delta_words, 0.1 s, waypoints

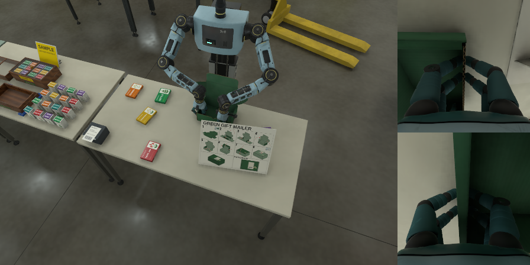R -51 1364 1084, -2 100 1, 93 3 -36, 11, tips 19 -14 127, 19 13 128, -19 13 128, -19 -14 128. L 101 1342 973, -1 100 0, -36 0 -93, 0, tips 18 6 129, 19 -6 129, -19 -6 130, -19 6 130. Base. Camera 2190, -4 83 56, 100 4 0

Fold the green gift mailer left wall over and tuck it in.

R up 24 near 1 tipleft 1 close 1t500500500i500499500m500499500r500500500 L down 7 away 1 tipaway 0 open 1t500479488i500531477m500532476r500468476 B500500500
